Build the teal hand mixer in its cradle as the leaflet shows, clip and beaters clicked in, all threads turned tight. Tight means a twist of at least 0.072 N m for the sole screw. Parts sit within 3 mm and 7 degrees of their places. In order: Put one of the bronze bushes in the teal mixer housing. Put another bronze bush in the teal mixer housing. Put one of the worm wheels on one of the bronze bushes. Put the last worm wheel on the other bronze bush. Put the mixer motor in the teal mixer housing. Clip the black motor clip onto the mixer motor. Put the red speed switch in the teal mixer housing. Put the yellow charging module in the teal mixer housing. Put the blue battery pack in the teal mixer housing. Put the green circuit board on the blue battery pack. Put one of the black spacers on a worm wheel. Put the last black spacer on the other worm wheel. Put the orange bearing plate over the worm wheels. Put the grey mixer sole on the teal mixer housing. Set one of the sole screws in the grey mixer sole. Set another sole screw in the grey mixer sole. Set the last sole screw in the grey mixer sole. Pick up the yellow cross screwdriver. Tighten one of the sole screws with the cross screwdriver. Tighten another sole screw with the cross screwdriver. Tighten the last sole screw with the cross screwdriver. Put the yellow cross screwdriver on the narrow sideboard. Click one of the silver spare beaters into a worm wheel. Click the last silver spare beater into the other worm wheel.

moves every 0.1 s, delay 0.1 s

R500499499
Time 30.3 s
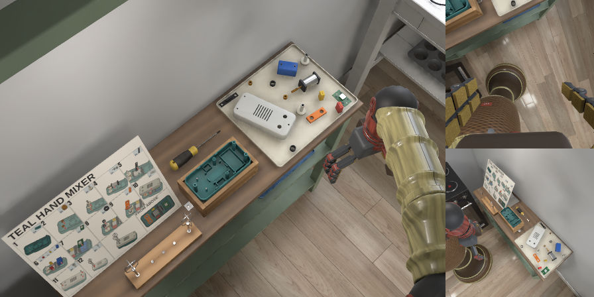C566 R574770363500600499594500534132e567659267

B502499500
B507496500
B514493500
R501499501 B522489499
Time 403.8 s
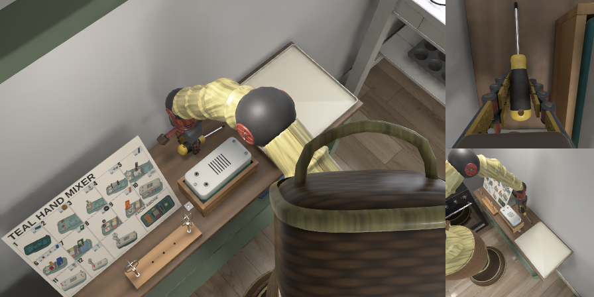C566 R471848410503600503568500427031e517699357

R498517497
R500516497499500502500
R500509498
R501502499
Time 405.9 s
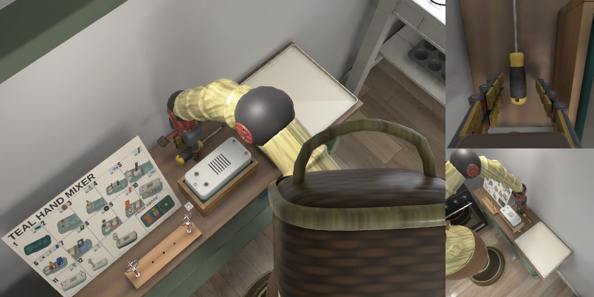C566 R469849408499600500568501427055e517699357

R497446479
R495451469
R494456462
R494462455499501499500
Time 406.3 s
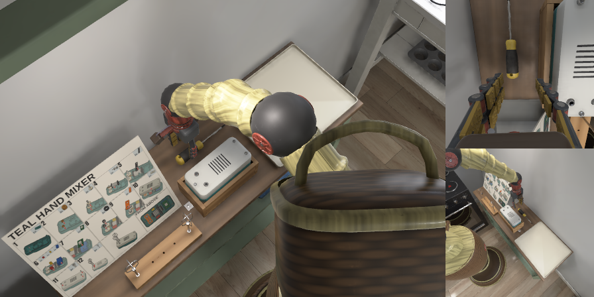C566 R468826399499600501568501427055e523685346

R494467452
R493472449
R492475447
R490478446
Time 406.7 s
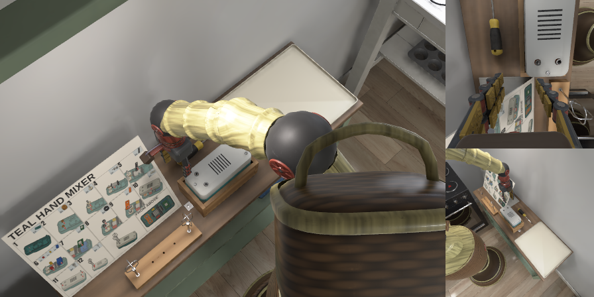C566 R465814382500600501567501426055e529676332

R488481446
R484484446
R481486446
R479488446
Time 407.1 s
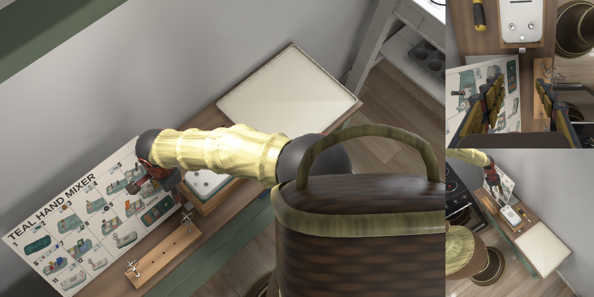C566 R460807360500600501567501426055e532670320

R477491447498500501500
R474493448
R472494449
R471496450
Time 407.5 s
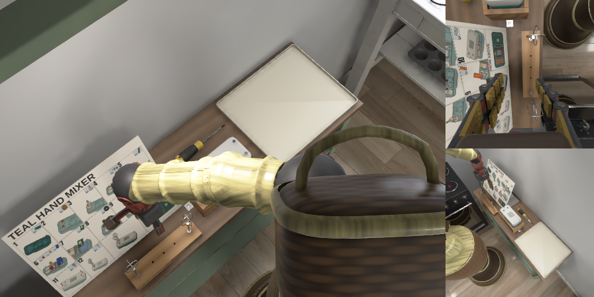C566 R449803336500600501567501426055e530669312

R471499451
R474503455
R479506462
R488510476
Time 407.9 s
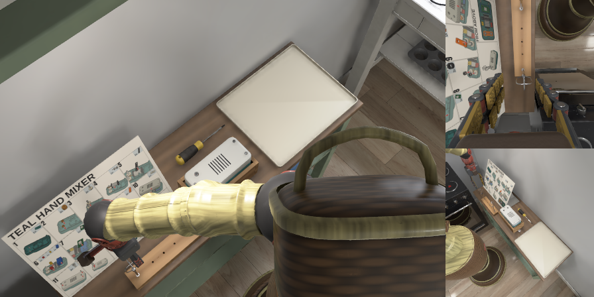C566 R438804317500600501567501426055e524671306

R496512489
R500508497
R501502499
hold
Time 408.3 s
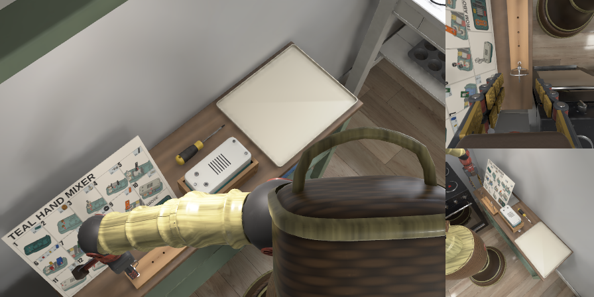C566 R436808313500600500567500426055e519673304

R502499499500501500500
hold
R501499499500500500500
R501499499500500500510
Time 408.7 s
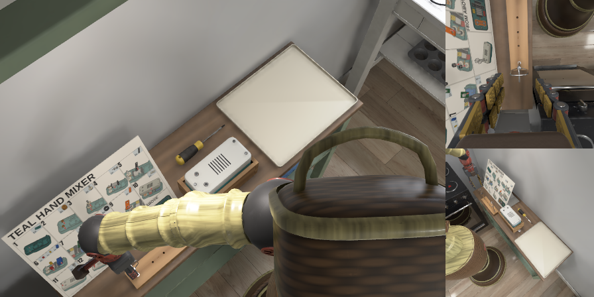C566 R436808312500600500567500425055e519674304

R501502500
R501505500
R501509500
R501510500
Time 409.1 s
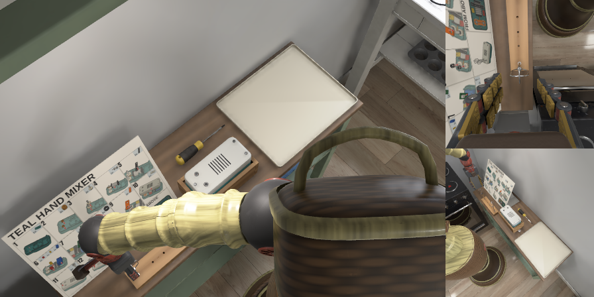C566 R436810313500600500567500425065e518674304

R501512500500501500500
R501514500
R501518500
R501519500
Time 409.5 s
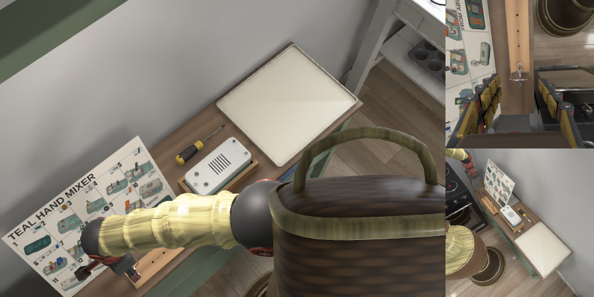C566 R435816313500600500566500425065e515677304

R501516500
R501511500
R502505499
hold
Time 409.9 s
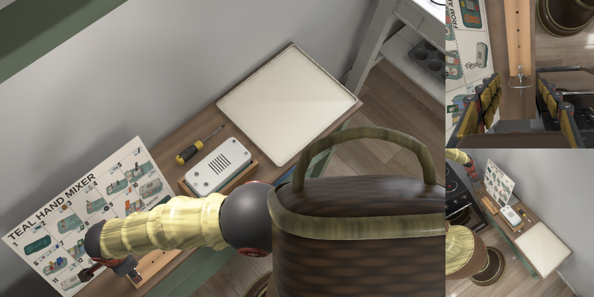C566 R435823313500600500566500425065e511680305

hold
hold
R502499499500500500460
hold
hold
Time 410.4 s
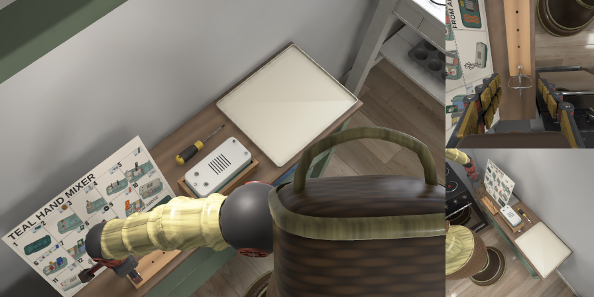C566 R435823313500600500566500425065e511680305

hold
hold
hold
hold
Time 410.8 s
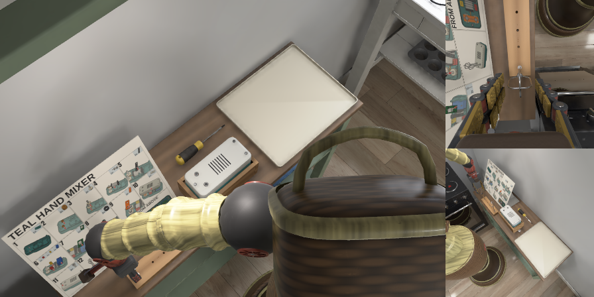C566 R436823313500600500566500425049e511680305

hold
hold
hold
hold
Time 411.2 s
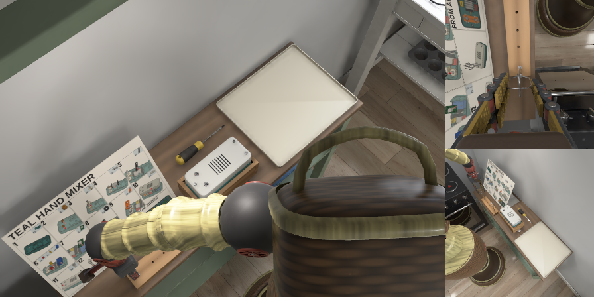C566 R436823313500600500566500425038e511680305

R501497499
R502491499
R502485499
R502482500
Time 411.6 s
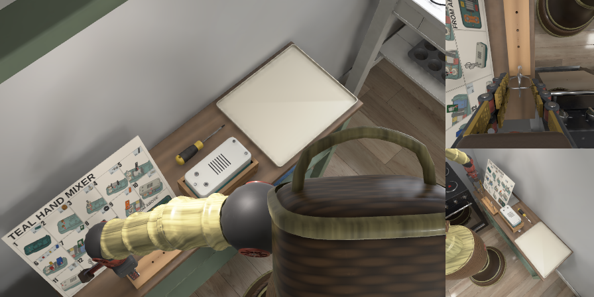C566 R436821313500600500566500425037e512680305

R502482500
R502479500
R502475501
R506465507
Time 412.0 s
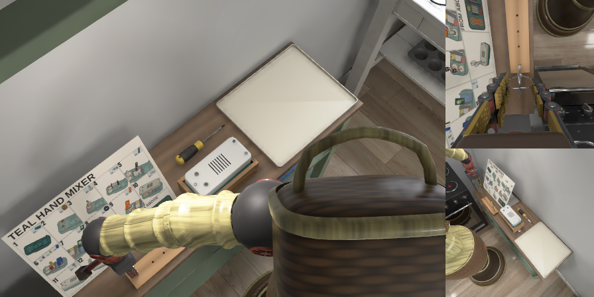C566 R436814313500600500566500425037e516676304

R511457515
R518454524
R523459532
R526465538
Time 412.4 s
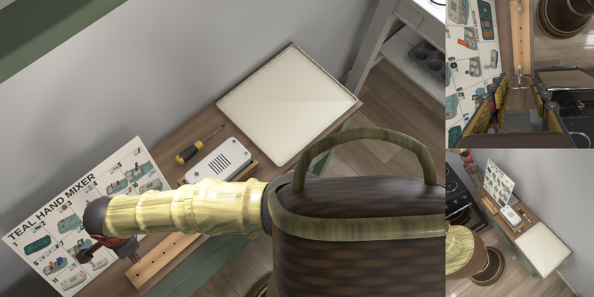C566 R441798320500600500566500425037e526670306

R527471542501500498500
R529477544
R530480545
R531483546501499499500
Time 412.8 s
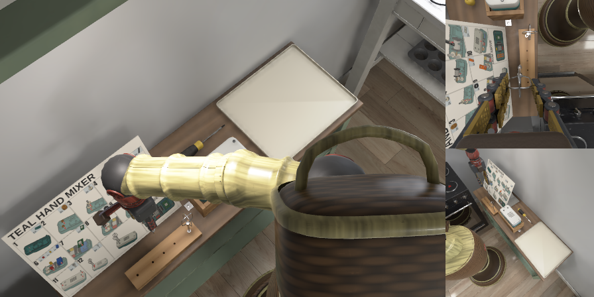C566 R451787338500600500566499425037e537665309

R531486547502499499500
R532489548
R532492548
R532496548
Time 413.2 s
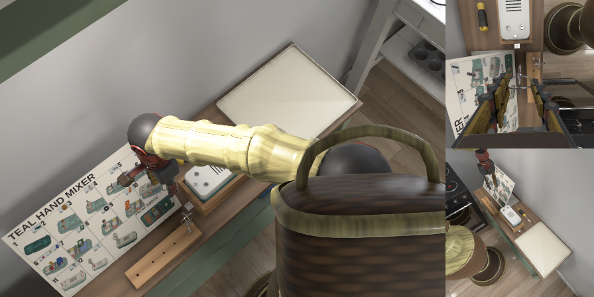C566 R461782355501600500566500425037e544663313

R530499546
R526503539
R520507529
R512511516502500499500
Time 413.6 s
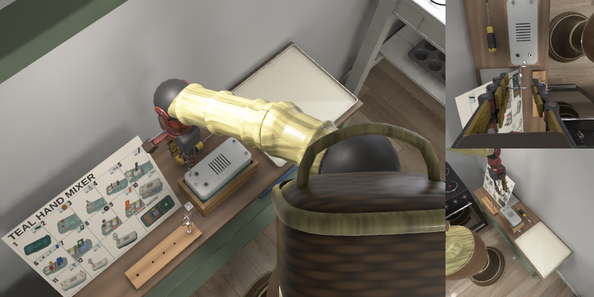C566 R473782376501600500566499425037e547663318

R505513505
R501508500501500499500
R501502499
hold
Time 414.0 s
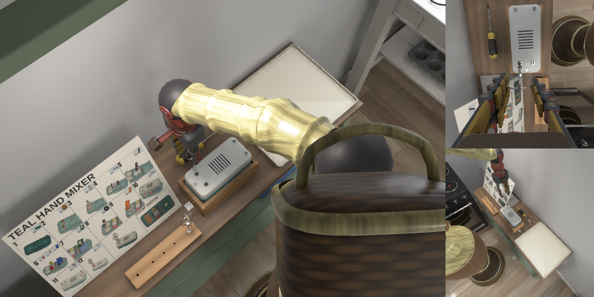C566 R475787378502600501566500425037e545664320

hold
hold
hold
R501499500
R502501501
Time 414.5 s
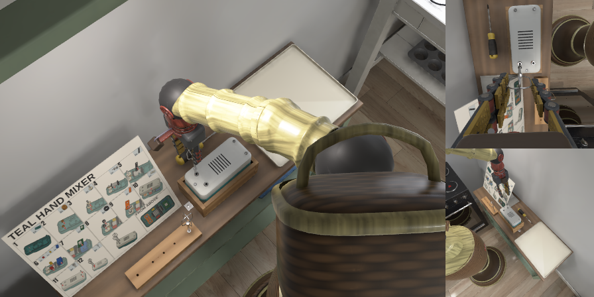C566 R475787378502600501566500425037e545664320

R503503501
R503504500
R502504499
R502504499
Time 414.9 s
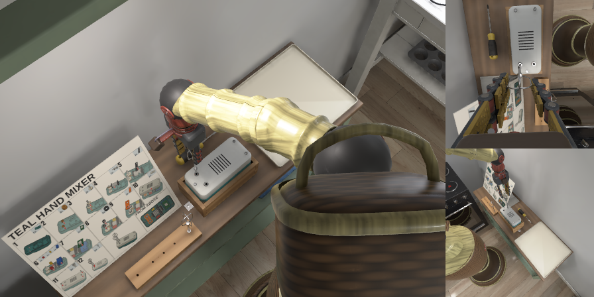C566 R475788379502600501566500425037e544665321

R502504499
R502504499
R501504499
R501504499
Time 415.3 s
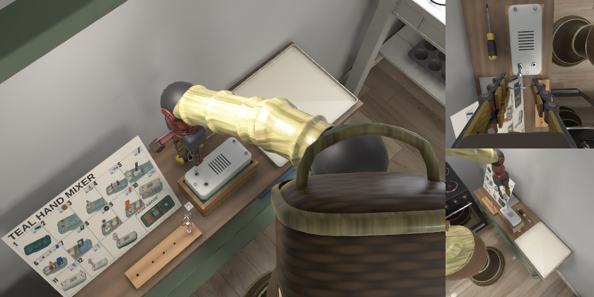C566 R476790379502600501566500425037e544665321

R501504500
R502504500
R502504499
R502505499
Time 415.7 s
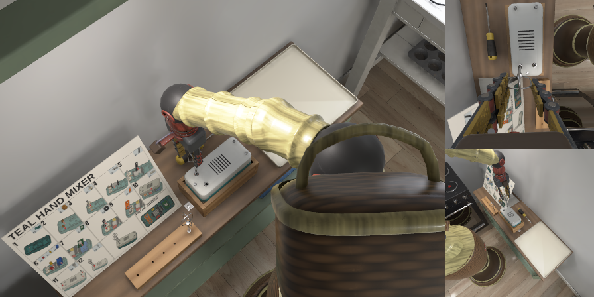C566 R475793379502600501566500425037e543666322

R501506499
R501506499
R502506499
R502507499
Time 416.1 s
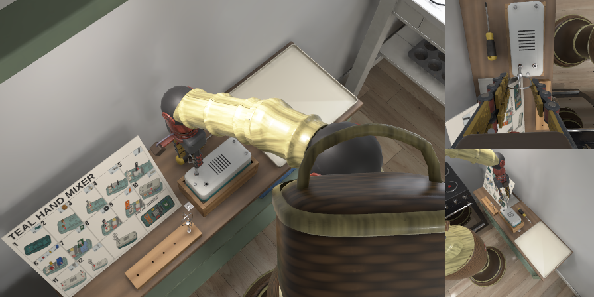C566 R475795379502600501566500425037e542666323

R503508499
R502510498
R502511498
hold
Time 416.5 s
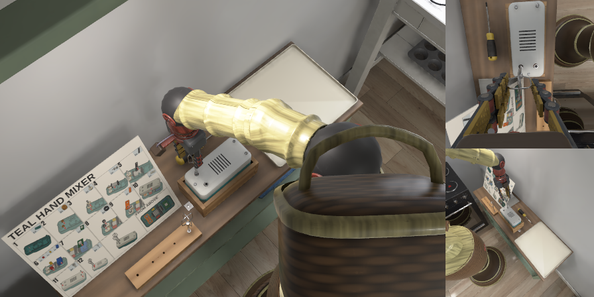C566 R475796379502600502566500425038e541667323

hold
hold
R503502498499500500510
R503499498
R503498498
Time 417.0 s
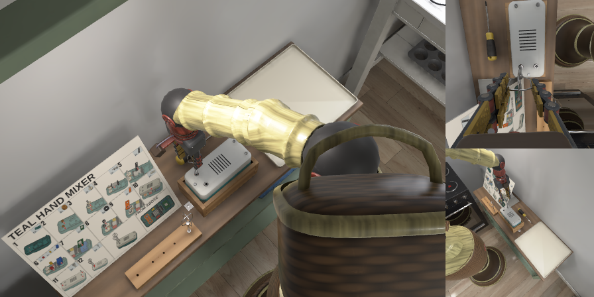C566 R475797379502600502566500425037e541667324

R503497498
R503492499500500501500
R503486499
R502481499
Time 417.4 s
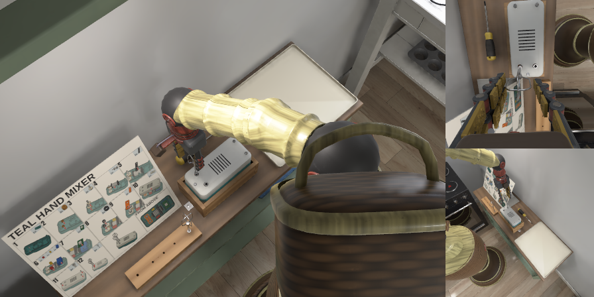C566 R475796379502600501566500425048e542666323

R502480499499500501500
R501480499
R502480499
R502482499
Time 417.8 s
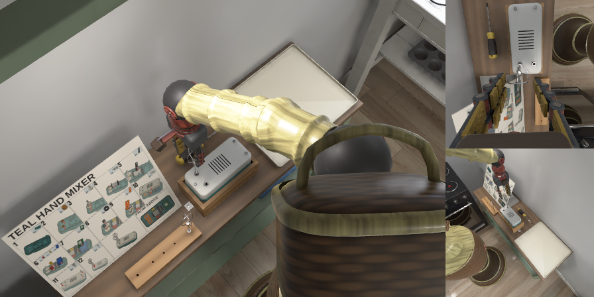C566 R476789379500600500566500425048e545664321

R502485499499500501500
R501491500
hold
hold
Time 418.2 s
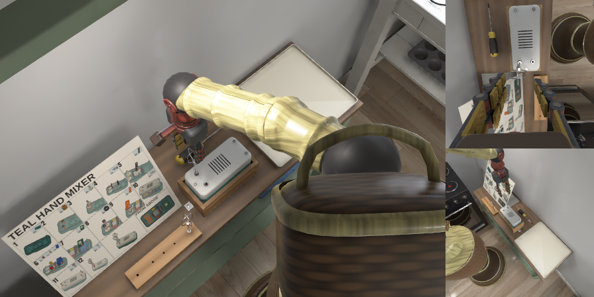C566 R476783379499600500566500425048e547663319

hold
R501498500501499500460
R500498500501499500460
R500498500500500500460
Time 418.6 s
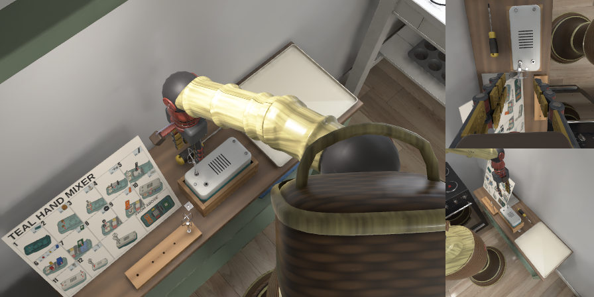C566 R476783379500600500567500425048e547663319

R500499500
hold
R502499499500500500460
R502498499
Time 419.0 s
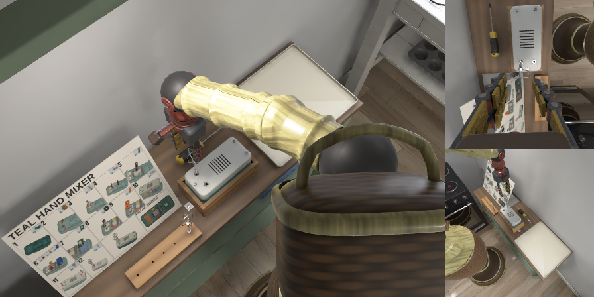C566 R475783380500600500567500425040e546663320

hold
R501501499
R502505499
R502507499
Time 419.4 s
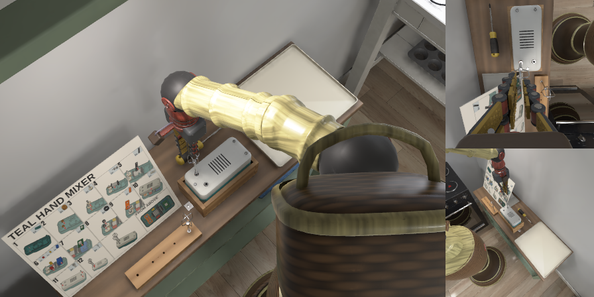C566 R475783379500600500567500425005e546664320

R503506499
R504506497
R505506496
R505507496
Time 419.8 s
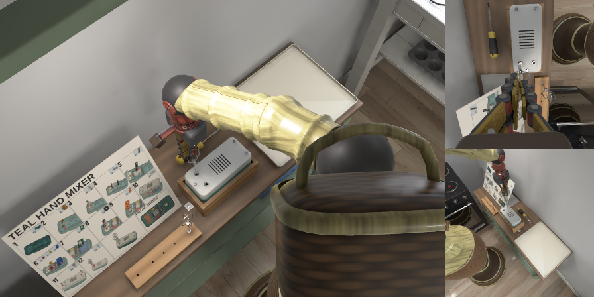C566 R475786379500600500567500425002e546664320

R504509497
R503508498
hold
hold
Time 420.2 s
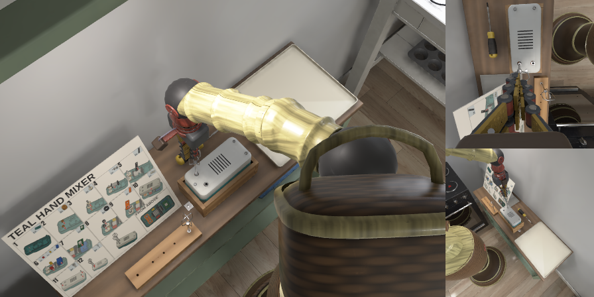C566 R476788378500600500567500425000e546664320

hold
R502498499500500500540
R501492499500500500540
R500487500500500500540
R501485500500500500540
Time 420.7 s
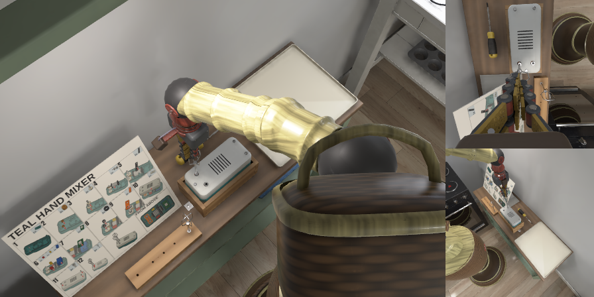C566 R476787379500600500567500425001e546664320

R502489499500500500540
R501494499500500500540
R501498499500500500540
R501499500500500500540
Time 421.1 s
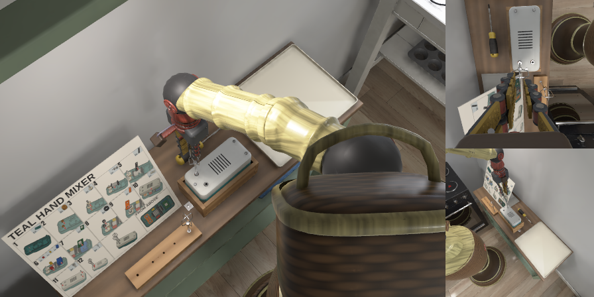C566 R476783379500600500567500425018e547663319

R502499500500500500539
hold
R502498499
hold
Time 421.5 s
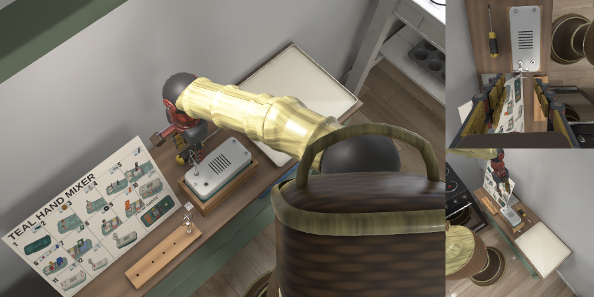C566 R476783379500600500567500425054e547663319

hold
hold
R501507499
R501516499
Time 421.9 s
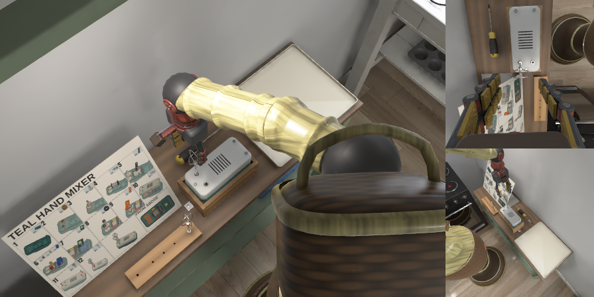C566 R476783379500600500567500425066e547663319

R501523499
R500523500
R501519499
R501514499
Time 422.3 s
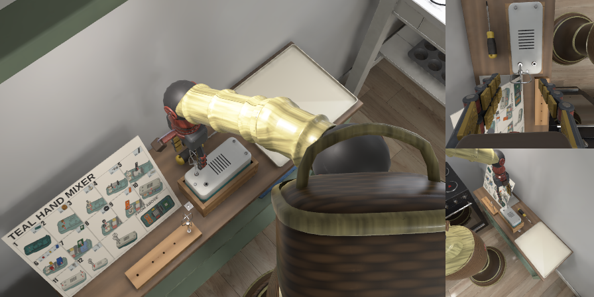C566 R476792379500600500567500425066e544665322

R502506499
R502501499
hold
hold
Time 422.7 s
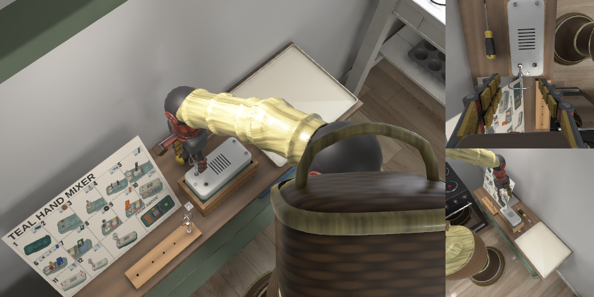C566 R476796379500600500567500425066e542666323

R501498499500501500460
hold
R502498499
hold
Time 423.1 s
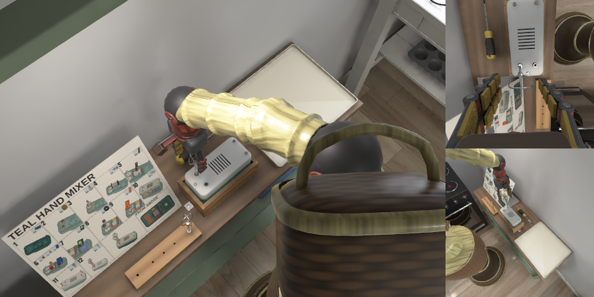C566 R476796379500600500566500425066e542666323

hold
hold
R501499499
hold
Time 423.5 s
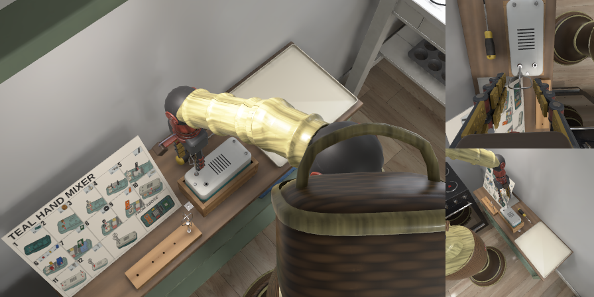C566 R476796379500600500566500425043e542666323

hold
hold
hold
hold
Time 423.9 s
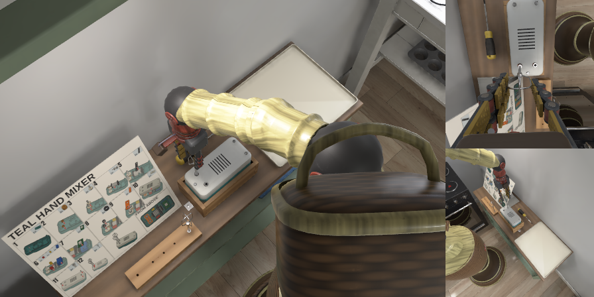C566 R476796379500600500566500425038e542666323

hold
R502499498
hold
hold
R502499499
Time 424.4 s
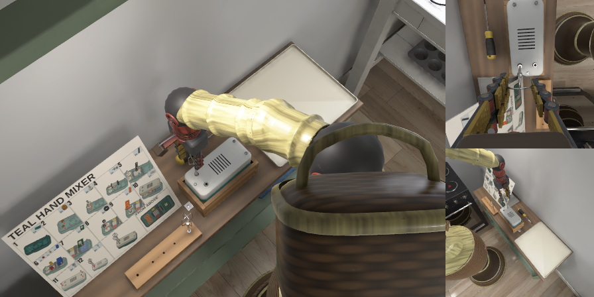C566 R476796378500600501566501425037e543666323

hold
R502498499
R502495499
R502492499
R502491499
R502492499
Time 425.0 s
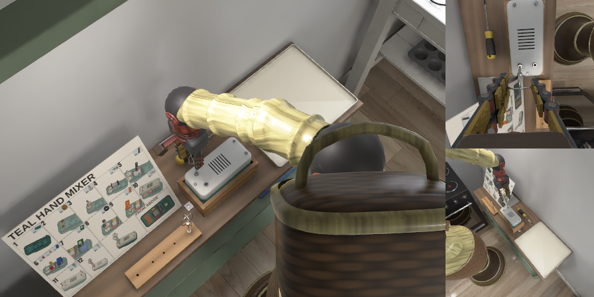C566 R476795379500600501566500425037e543666322

R501494499
R501495499
hold
hold
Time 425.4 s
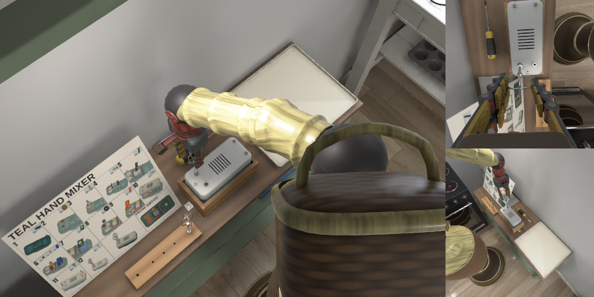C566 R476793378500600501566500425037e544665322

R502499499
R502503499
R502505499
R501505499
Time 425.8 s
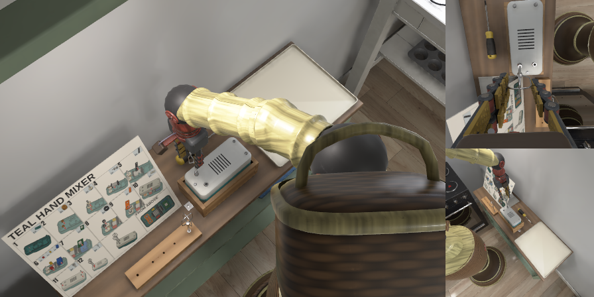C566 R476794378500600501566501425037e544666322

R501503499
hold
R502499499
hold
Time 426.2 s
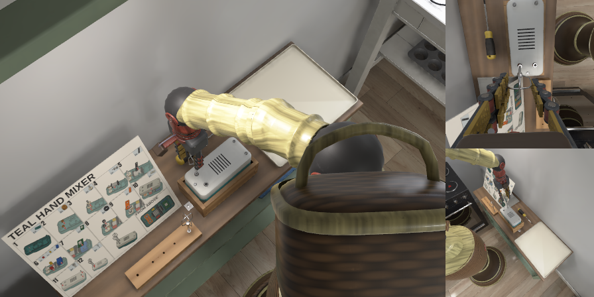C566 R476796379500600500566500425037e543666323

R502499499
hold
R502499499500500500528
hold
hold
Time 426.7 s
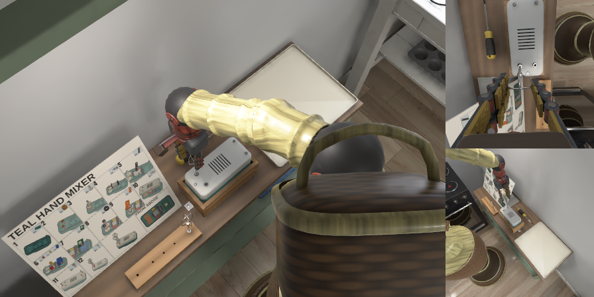C566 R476796378500600501566501425037e543666323

hold
hold
hold
hold
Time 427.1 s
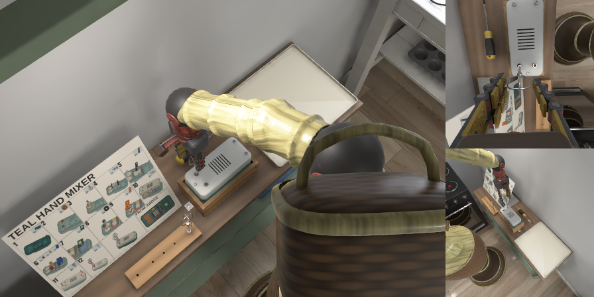C566 R476796378500600500566500425049e543666323

R501498499
R501497499
R501489499
R502479499
